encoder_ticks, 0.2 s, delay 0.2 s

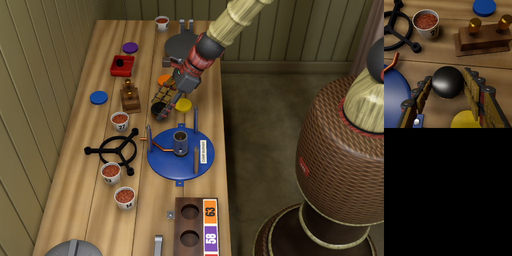R joints 35 -1 73 76 84 15 74, 578 -293 32, 55 -7 -83, -13 -99 -1, 57. Torso joints 268. Camera 749 710 1030, -18 -66 -73, -97 26 0
2444,2037,2878,2908,2999,2219,2887,57,268

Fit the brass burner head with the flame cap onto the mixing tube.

2440,2009,2708,3071,2888,2251,2978,48,268
